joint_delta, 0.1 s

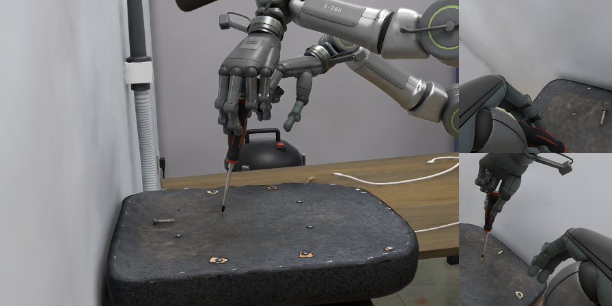R joints 48 12 81 48 -67 -18, 828 -82 374, 27 41 -87, 70 54 47, 44, tips 18 24 148, 28 86 149, 8 86 149, -12 48 79, -26 47 71. L joints 82 1 29 -29 -103 85, 874 165 413, 8 7 -99, -26 -96 -9, 19, tips 17 -37 148, 28 -71 149, 7 -75 149, -12 -51 67, -26 -50 61. Torso joints 480. Camera 677 1450 672, 16 -96 -23, -99 -15 -4

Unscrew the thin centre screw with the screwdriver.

R501500499500500500501t500500500m500501499r500500499l500500500 L473500552494497455485t502487496i499505498m500507497r500500500l501501500
